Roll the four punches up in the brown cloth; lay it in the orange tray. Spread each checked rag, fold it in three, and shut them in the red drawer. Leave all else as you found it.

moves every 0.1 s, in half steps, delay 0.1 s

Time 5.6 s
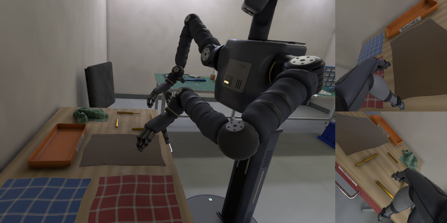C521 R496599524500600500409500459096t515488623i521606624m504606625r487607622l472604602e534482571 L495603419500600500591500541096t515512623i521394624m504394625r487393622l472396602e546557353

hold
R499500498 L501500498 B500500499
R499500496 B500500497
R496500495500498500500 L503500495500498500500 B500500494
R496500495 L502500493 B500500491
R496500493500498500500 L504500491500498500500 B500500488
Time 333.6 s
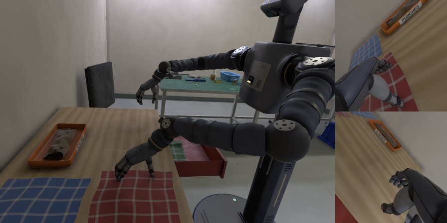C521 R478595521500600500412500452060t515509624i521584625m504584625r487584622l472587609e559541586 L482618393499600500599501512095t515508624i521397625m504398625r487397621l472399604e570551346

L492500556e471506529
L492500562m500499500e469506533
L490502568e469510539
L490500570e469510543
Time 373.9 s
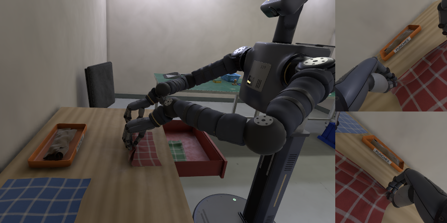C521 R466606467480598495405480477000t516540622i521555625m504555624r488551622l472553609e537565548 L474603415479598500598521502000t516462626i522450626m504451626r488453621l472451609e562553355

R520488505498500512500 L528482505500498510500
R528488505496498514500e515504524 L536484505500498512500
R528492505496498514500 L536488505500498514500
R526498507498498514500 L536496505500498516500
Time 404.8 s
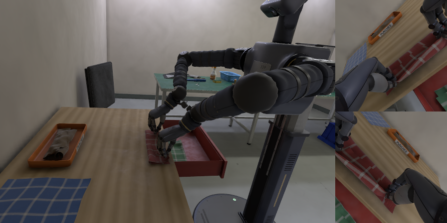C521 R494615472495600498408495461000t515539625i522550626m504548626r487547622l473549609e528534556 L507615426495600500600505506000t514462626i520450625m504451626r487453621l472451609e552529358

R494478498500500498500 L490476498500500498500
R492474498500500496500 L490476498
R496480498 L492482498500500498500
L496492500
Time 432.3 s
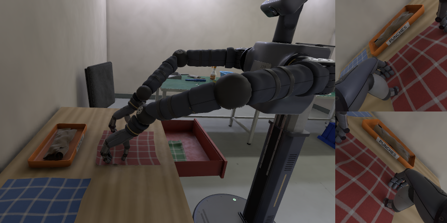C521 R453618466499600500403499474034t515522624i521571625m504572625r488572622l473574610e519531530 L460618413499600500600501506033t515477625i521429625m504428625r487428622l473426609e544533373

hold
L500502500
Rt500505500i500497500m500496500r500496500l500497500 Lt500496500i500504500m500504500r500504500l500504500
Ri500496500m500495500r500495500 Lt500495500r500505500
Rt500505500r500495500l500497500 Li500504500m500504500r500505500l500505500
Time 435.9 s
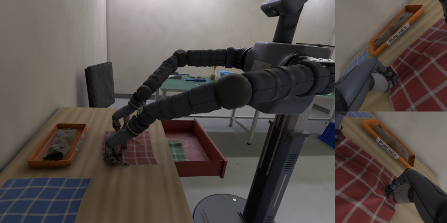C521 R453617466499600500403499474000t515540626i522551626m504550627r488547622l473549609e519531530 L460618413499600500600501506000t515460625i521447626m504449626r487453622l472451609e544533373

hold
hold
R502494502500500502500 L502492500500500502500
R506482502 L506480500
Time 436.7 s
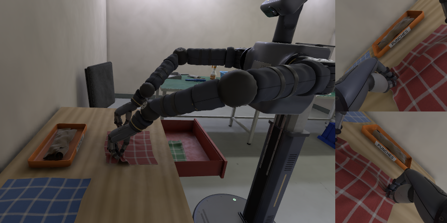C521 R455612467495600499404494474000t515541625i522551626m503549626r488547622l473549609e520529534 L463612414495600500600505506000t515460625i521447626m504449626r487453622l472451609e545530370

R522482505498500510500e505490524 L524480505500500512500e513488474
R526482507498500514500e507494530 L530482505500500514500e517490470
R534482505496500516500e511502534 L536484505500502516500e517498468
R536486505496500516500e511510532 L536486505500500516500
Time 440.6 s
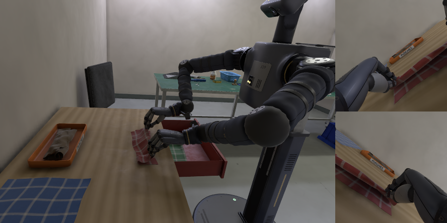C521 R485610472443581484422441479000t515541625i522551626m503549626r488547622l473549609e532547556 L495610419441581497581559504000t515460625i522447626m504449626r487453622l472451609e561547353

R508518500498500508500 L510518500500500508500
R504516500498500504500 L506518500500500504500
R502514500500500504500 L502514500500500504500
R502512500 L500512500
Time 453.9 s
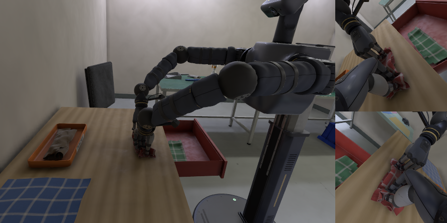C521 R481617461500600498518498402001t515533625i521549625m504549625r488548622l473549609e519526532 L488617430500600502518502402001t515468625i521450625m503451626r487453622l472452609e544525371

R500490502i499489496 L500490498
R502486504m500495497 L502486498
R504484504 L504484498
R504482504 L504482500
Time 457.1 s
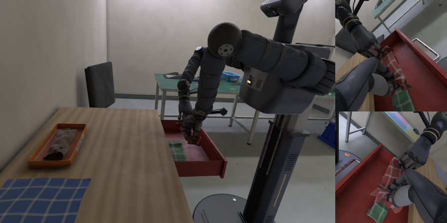C521 R537617501500600498517498401001t514534625i520550625m503550625r488548622l473549609e557527587 L543617468500600502517502401001t515467625i520451625m503451626r487452622l472452609e539504398

R537556521 L538554519e490566510
R528556513 L526556513e494576500
R518558506e492532490 L516560506e500580486
R510560502 L510560500e503580480
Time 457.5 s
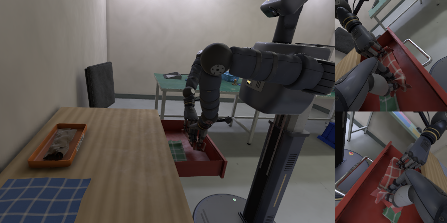C521 R546629506500600498516498401001t514534625i520550625m503550625r488548622l473549609e561532588 L551628472500600501516501401001t515467625i520451625m503451626r487452622l472452609e537518401

R506556500 L506554500e507572478
R504548500 L504548500e508562482
R502538496 L502538504e508550490
R502530494 L500530508e508542492
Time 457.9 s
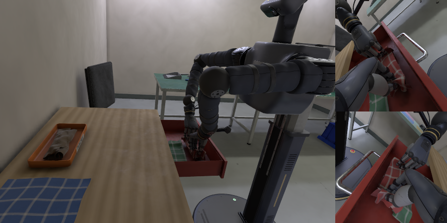C521 R547641506500600498516498401001t514534625i520550625m503550625r488548622l473549609e557538585 L553641473500600501516501401001t515467625i520451625m503451626r487452622l472452609e538534397

R500522494 L498522506
R502516494 L498518504
R500512498 L500512502
R500510502 L500510500e504514490
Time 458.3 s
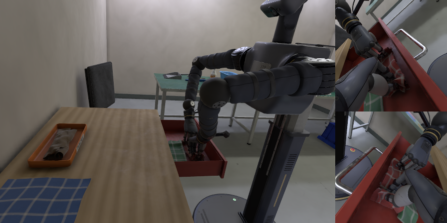C521 R548646505500600498516498401001t514534625i520550625m504550625r488548622l473549609e555542583 L552646474500600501516501401001t515467625i521451625m503451626r487453622l472452609e539541396

L500506498
hold
hold
hold
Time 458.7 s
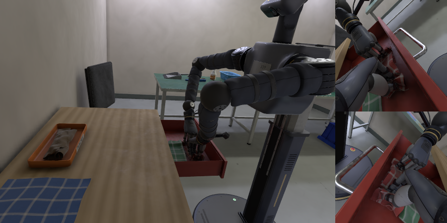C521 R548647505500600498516498401001t515534625i520550625m504550625r488548622l473549609e555543583 L552647474500600502516502401001t515467625i521451625m503451626r487453622l472452609e540543395

R500502502t502518494i500492497m501498499r499502500l499503501 L502502496t502482494i500507497m502504497r500497500l499497501
R500502504498500500500t501501498i501511502m500513501r499514502l496513503 L502504494502500500500t501498498i501490501m501489500r499486502l497485502e506514482
R498502506t500482500i501524502m500527502r499530501l497527502 L502504494t500517500i501474502m500469502r499469501l498471502e509518478
R500502506t500474500i500529500m500530501r500529500l501533499 L500504494t500525500i499471501m500469500r500468501l500470500e506512484
R500502506t500473500i499524498m500519499r501519499 L500502494t500528500i499475499m501476498r501479499e504506488
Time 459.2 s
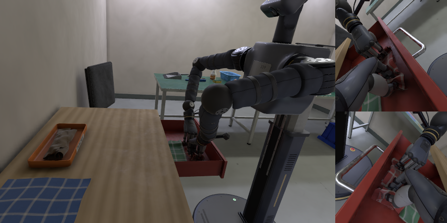C521 R548648506500600497516497401012t515533624i521559627m504562626r486561624l469562612e556543583 L553648473500600502516502401011t515467624i522442626m504440627r486439624l469437612e541545392

R498502506t500480498i499518497m500511498r501509498 L500502492t500521498i499479496m501484496r501491498l502491498e504508488
R498502506t501486498i500508499m500505499r501506499l501504499 L502502494t501514498i500488497m501493498r501495498l502493498e504508486
R500502506i500502500 L502502494i500497499m500499500e504508488
R500502506t500496499 L502502494t500502500i500504501m500501501r500500499l501499499e506508486
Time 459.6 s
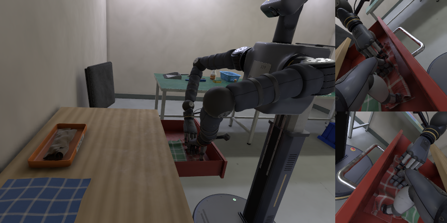C521 R547648507500600497516497401065t515505623i521586625m504583625r487582622l472586610e557543584 L553648472500600502516502401069t515497623i521412624m504413624r487417622l471416610e542546390

R500502506t500499501m500499500r500499500l500498500 L500500494t500489502i500508502m500503501r500504500l501504500e506508486
R500502506t500510502i500496500m500497500r500495500l500495500 L500500494t500480501i500510501m500503500e504504486
R500500506t500518501i500493500m500495499l500495500 L500502494t501478500i500509500m500504500e504506488
R500502506t501521500i500492500m500495499 L500502492t501483499i500508500m500505500r500503500l500503500e506508486
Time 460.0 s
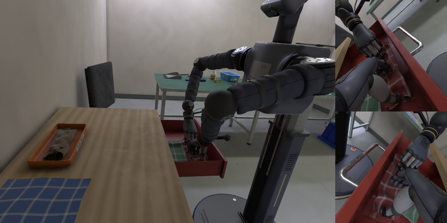C521 R547648509500600498516498401066t515502624i521584625m504583625r488583622l473584610e558543584 L553648470500600502516502401059t515491624i521419625m504416625r488419621l473417609e542547387

R500502506t501517499i500492499m500495499r500496500l500496500 L500502492t501491499i500506500m500506500r500507500l500507500e506508486
R500502506i500494499m500494500r500492500l500493500 L502502494t500497500i500505500m500507500r500509500l500509500e508512484
R498502506t500503499i500495499m500493500r500491500l500491500 L502502494t500501500i500504500m500506500r500509500l500508500e508510484
R498502506t499485501i500511501m500508501r500509499l501506500 L502502492r500507500l500506500e506508486
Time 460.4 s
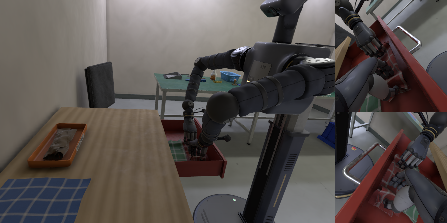C521 R547648510500600498516498401038t516522624i521574625m504576624r488576622l473578610e559543585 L553648469500600502516502401035t516475623i521428625m504422625r488425621l473424609e544548384

R500502506t499482501r500510500 L500502492i500502500m500503500r500505500l500505500e506506486
R500502506t499481501r500510500 L500500494t500503501e506506486
R498504508t500486500r500504500l499506499 L500502494r500502500e506506488
Rt500491499 L500502494m500501500r500502500l500502500e506508488
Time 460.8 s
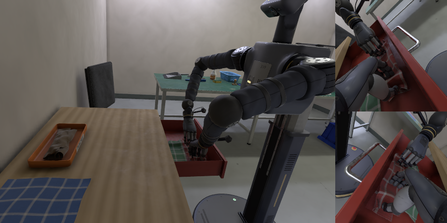C521 R547648511500600497516498401060t515509624i521584626m504583625r488583622l473583610e560542586 L554648467500600502516502401032t515476623i521430625m504427625r488433621l473431609e545550382

R500502504 L500502496e506508490
Rt500498500 Li500501500m500501500e506508492
R500502502t500501500 L500502498
Rt500502501
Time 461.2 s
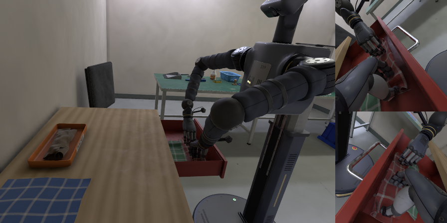C521 R547648512500600498516498401068t515502624i521585626m504584625r488585622l472587609e560542586 L554648467500600502516502401032t515476624i521430625m504428625r488435621l473433609e546551380

Rt501503500 L500502498r500501500l500501500
Rt501504500 Lm500501500
Rt501505500
Rt501505500
Rt501506501
Rt500505501m500501500r500501500
R500500498 L498500498r500498500l500498500
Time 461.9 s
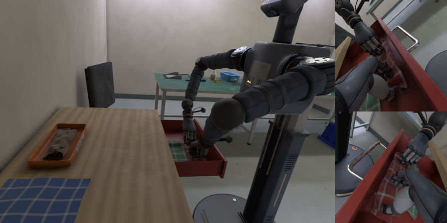C521 R546648513500600498516498401063t515507624i521585626m504584625r488585622l472587609e560542586 L554648467500600502516502401031t515477624i521431625m504429625r488436621l473434609e546551379

R502496498t500504500 L498496498i500498500m500499500r500494500l500494500
R502492498 L500492500i500497500r500492500l500492500
R500486498 L500486500t500502500
R498480500t500499500 L500480500t500501500
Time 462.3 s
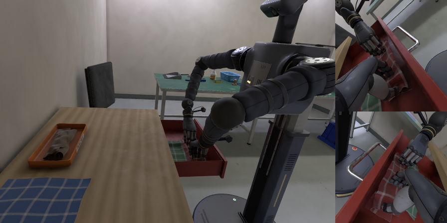C521 R547647513500600498516498401059t515511625i521585626m504585625r487586622l472587609e561542587 L554647466500600502516502401034t515478624i521429625m504428625r488429621l472427609e546550379

R500476500t500498500 L500476498m500499500
R498468504500504500500 L498468496500498500500
R494460508500508500500t500498500 L496460492500494500500
R490448510500510500500 L494448486500492500500
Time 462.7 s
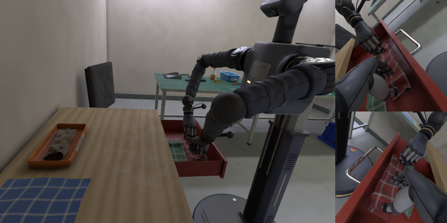C521 R546640513500600497514497401061t515509625i521585626m504585625r487586622l472587609e563538589 L553640466500600502517502401036t515479624i521428625m504428625r488427621l472425609e545546378

R488440514500510500500 L492440482500492500500
R486432518500512500500 L491432478500490500500
R486432518500514498500 L493432478500490500500
R492456510500510498500 L494456488500492500500
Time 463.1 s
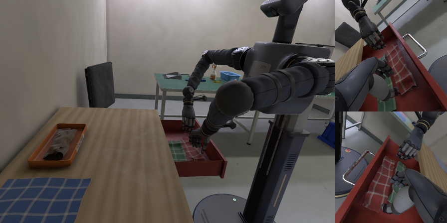C521 R543627517500600497505497400062t515508625i521585626m504585625r487586622l472587609e571531593 L552627461499600502524503403036t515479624i521428625m504427625r488427621l472425609e545537371

L498484496
R498500500
L500502500
hold
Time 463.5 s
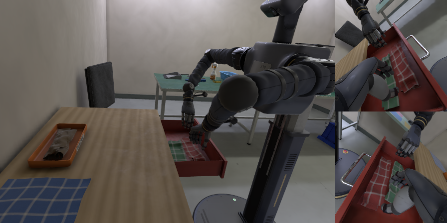C521 R542623517500600497502497400062t515508625i521585626m504585625r488586622l472587609e575529595 L551623460499600503527503404036t515479624i521428625m504427625r488427621l472425609e546532369

hold
hold
L500500502
hold
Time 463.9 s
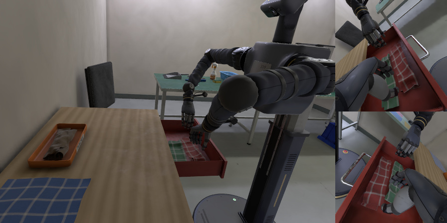C521 R542623517500600497502497400062t515508625i521585626m504585625r487586622l472587609e575529595 L551623460499600502526503404036t515479624i521428625m504427625r488427621l472425609e546533369

hold
hold
L482476482500490500500t500509500i500491500m500491500r500491500l500491500
L465454463500480500500t500517500i500482500m500483500r500486501l501486500
L457446455500476500500t500524500i500476500m500480501r500478500l500481497
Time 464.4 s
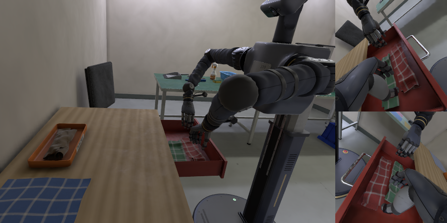C521 R542623518500600497502497400062t515508625i521585626m504585625r487586622l472587609e575529595 L550621459499600502529502404039t515480624i521427625m504426625r488426621l472424610e546531367

L457452453500474500500t500520501i500478500m500478500r500480500l500483495
L453460451500474500500t500513500r500484499l499488495e525454463
L453468447500474500500t500507499l499491496
L452474441500472500500
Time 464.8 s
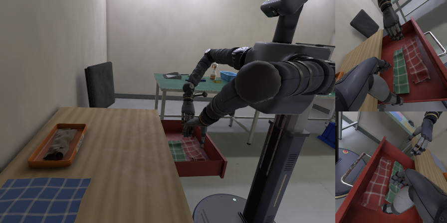C521 R542623517500600497502497400062t515508625i521585626m504585625r487586622l472587609e575529595 L540611449499600502547503412091t515505625i521398626m504400626r488401622l472402606e552521358

L452480437500472500500
L452484431500470500500t500501500
L450484429500470500500
L450486425500470502500e547500455
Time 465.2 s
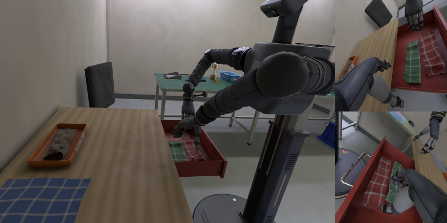C521 R542623517500600497502497400062t515508625i521585626m504585625r488586622l472587609e575529595 L531606437498600503562503422095t515508624i521398625m504398625r488398621l472398604e560516348

L450486423500470502500e549502455
L448488419502468502500e547510463
L446488421502470502500e545510465
L446492421500470500500
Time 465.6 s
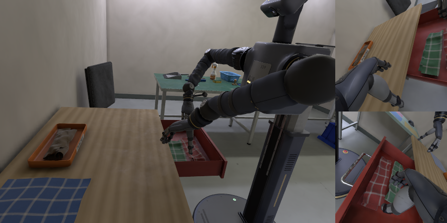C521 R542623517500600497502497400062t515508625i521585626m504585625r487586622l472587609e575529595 L518603418496600503581505441095t515509624i521398625m504398625r488398621l472398604e570516339

L444494420500470500500
L444496422500472502500
L442498424498474502500
L440500424498474500500e506512496
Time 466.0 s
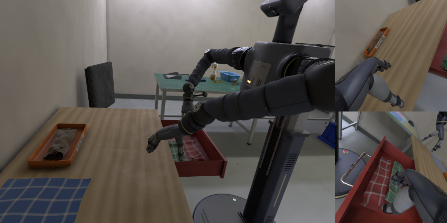C521 R542623517500600497502497400062t515508625i521585626m504585625r487586622l472587609e575529595 L506601401496600503592505460095t515509624i521398625m504398625r488398621l472398604e576517335

Re500500500 L438504424500474498500e500512500
L434508424500474498500e484504510
L430508424498474500500e476498515
L432514424498474498500
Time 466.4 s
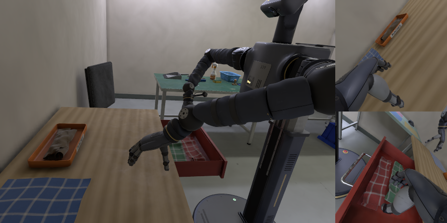C521 R542623517500600497502497400062t515508625i521585626m504585625r487586622l472587609e575529595 L492602384496600502598504479095t515509624i521398625m504398625r488398621l472398604e575518336

L432514426498474498500e471514519
L432514430498476498500e471530519
L436516434500480498500e467526523
L440516440500482498500e463520531
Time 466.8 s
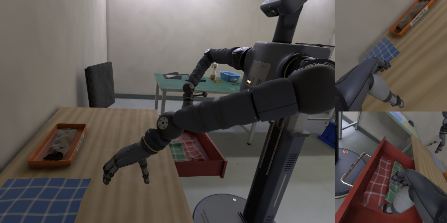C521 R542623517500600497502497400062t515508625i521585626m504585625r487586622l472587609e575529595 L479605370498600500600502496095t515509624i521398625m504398625r488398621l472398604e569521340

L443516448498484498500e459526535
L445520457498486496500
L447522461500488498500
L453526465500490498500
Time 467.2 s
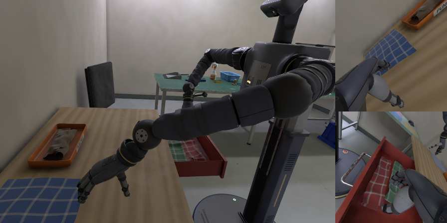C521 R542623517500600497502497400062t515508625i521585626m504585625r488586622l472587609e575529595 L465609356501600500599499510095t515509624i521398625m504398625r488398621l472398604e560527348

L463528473500494498500
L476524485498496500500
L490520494498498500500
L496516498
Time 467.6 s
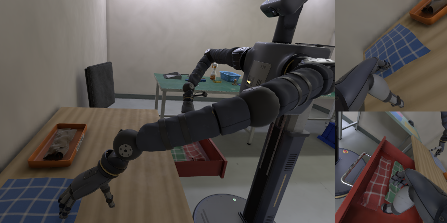C521 R542623517500600497502497400062t515508625i521585626m504585625r488586622l472587609e575529595 L457615351503600501599497516095t515509624i521398625m504398625r488398621l472398604e554537357

L498516498
L498510498
hold
Lm499500500
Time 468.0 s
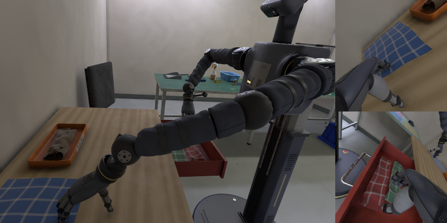C521 R542623517500600497502497400062t515508625i521585626m504585625r487586622l472587609e575529595 L456618350503600500599497516095t515509624i521398625m505398625r488398621l472398604e553540360

hold
L502502500
L510502502
L518502502
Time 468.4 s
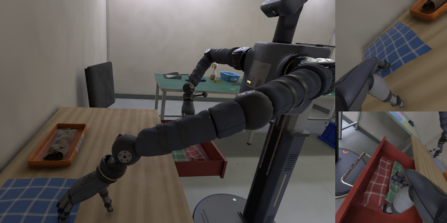C521 R542623517500600497502497400062t515508625i521585626m504585625r487586622l472587609e575529595 L456618350503600500599497516096t515509624i521398625m504398625r488398621l472398604e553540360

L526502505i501500500
L532500505m500501501
L538502507e519466468
L544502509e525464467
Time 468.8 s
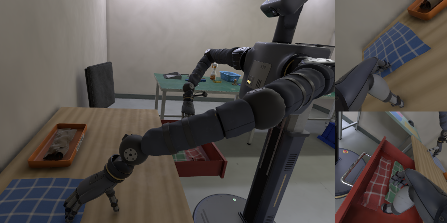C521 R542623517500600497502497400062t515508625i521585626m504585625r487586622l472587609e575529595 L461618351502600500599498516096t515509624i521398626m504397625r488398621l472398604e557536353

L552502511m500502501e529466465
L558502512m500503501e537474461
L562502512i500498499e545492457
L564502514i500499499m500503500
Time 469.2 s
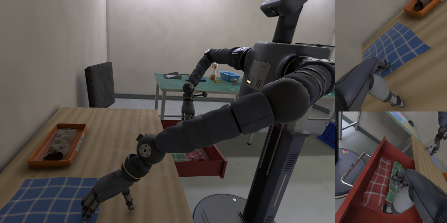C521 R542623517500600497502497400062t515508625i521585626m504585625r487586622l472587609e575529595 L472618354502600500599498516096t515509624i521399626m504396626r488398621l472398604e563528346

L564502514m501504500
L560502514
L556502512i500496498
L554502511i500495498
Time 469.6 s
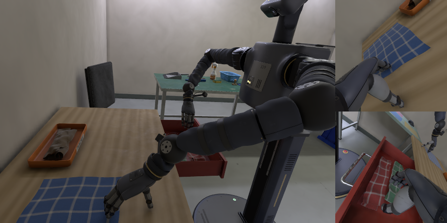C521 R542623517500600497502497400062t515508625i521585626m504585625r487586622l472587609e575529595 L485618356502600500599498516093t515509624i521401626m504398625r488398621l472398604e573527337

L552502509i500494498
L552502509i500494498
L550502509i500494498m499501500
L550502511i500497499
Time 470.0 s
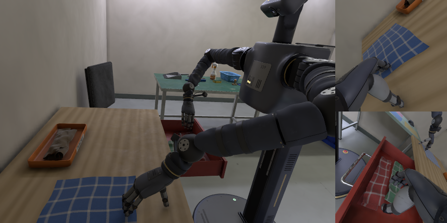C521 R542623517500600497502497400062t515508625i521585626m504585625r487586622l472587609e575529595 L497618359502600500599498516094t515509624i521399626m505399625r488398621l472398604e582528332

L548502511i500499499e530498487
L548502509e532498487
L546502507m500501501e532496487
L546502509
